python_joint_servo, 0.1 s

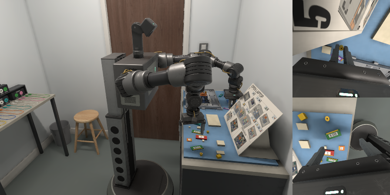R joints 112 23 -125 131 -58 0 -99, 397 -187 904, 0 0 -100, -93 -36 0, 110. L joints 94 17 -116 53 -72 18 48, 661 266 869, 0 0 -100, -99 -16 0, 15. Torso joints 709. Base. Camera 414 -1078 1509, -26 88 -40, 96 27 -4
right.servo_j([1.961, 0.405, -2.174, 2.294, -1.008, -0.003, -1.734])
right.gripper.move(0.110)
left.servo_j([1.648, 0.296, -2.021, 0.933, -1.263, 0.306, 0.830])
left.gripper.move(0.015)
torso.move(0.709)
base.move(0.000, 0.000, 0.000)

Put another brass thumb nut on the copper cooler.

right.servo_j([1.959, 0.402, -2.174, 2.293, -1.008, -0.004, -1.732])
left.servo_j([1.705, 0.413, -2.016, 1.131, -1.266, 0.272, 1.099])
left.gripper.move(0.011)
